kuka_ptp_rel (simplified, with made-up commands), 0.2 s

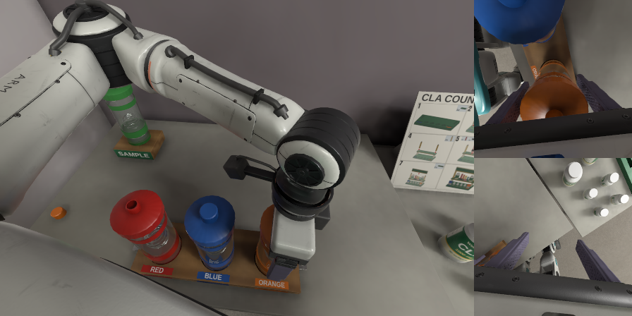R joints 114 66 -85 114 111 -110 82, 368 -309 277, 0 0 -100, -50 -86 -1, 100. L joints 98 14 -96 119 95 -83 -158, 297 3 115, 0 0 -100, 99 13 0, 100. Torso joints 391. Base. Head 21 48. Camera 144 28 509, 63 24 -74, 36 -93 0

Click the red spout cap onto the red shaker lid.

R: PTP_REL {A1 0.05, A2 0.02, A3 0.03, A4 0.05, A5 0.05, A6 -0.03, A7 0.05}
L: PTP_REL {A1 3.82, A2 0.46, A3 4.63, A4 -0.73, A5 5.97, A6 -3.27, A7 -0.89}
